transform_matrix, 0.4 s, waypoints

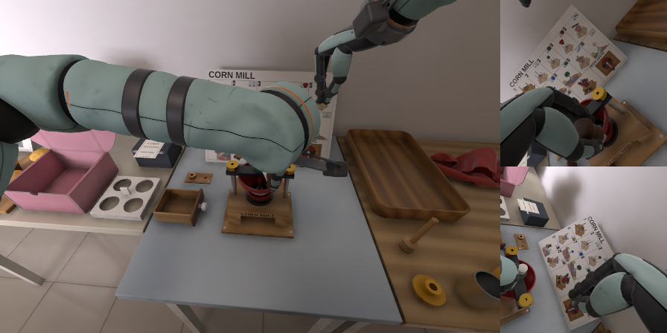R 520 -119 342, 0 0 -100, 91 42 0, 0, tips 11 35 104, 20 40 105, 5 42 105. L 461 -42 205, 1 0 -100, -100 8 -1, 21, tips 13 -20 105, 20 -53 106, 5 -54 106. Base. Camera 181 0 499, 73 1 -68, 1 -100 0
right matrix: -0.420 0.908 0.000 0.520 0.908 0.420 -0.002 -0.119 -0.002 0.000 -1.000 0.342; gripper: 0.000; thumb: 0.011 0.035 0.104; index: 0.020 0.040 0.105; middle: 0.005 0.042 0.105
left matrix: -0.082 -0.997 0.005 0.461 -0.997 0.082 -0.001 -0.042 0.000 -0.005 -1.000 0.205; gripper: 0.021; thumb: 0.013 -0.020 0.105; index: 0.020 -0.053 0.106; middle: 0.005 -0.054 0.106
base: 0.000 0.000 0.000

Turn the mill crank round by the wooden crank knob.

right matrix: -0.420 0.908 0.001 0.520 0.908 0.420 -0.003 -0.119 -0.003 -0.001 -1.000 0.343; thumb: 0.011 0.038 0.102; index: 0.020 0.041 0.105; middle: 0.005 0.040 0.104
left matrix: -0.085 -0.996 0.006 0.461 -0.996 0.085 -0.001 -0.041 0.000 -0.006 -1.000 0.205; gripper: 0.003; thumb: 0.014 -0.030 0.103; index: 0.020 -0.047 0.104; middle: 0.006 -0.049 0.104
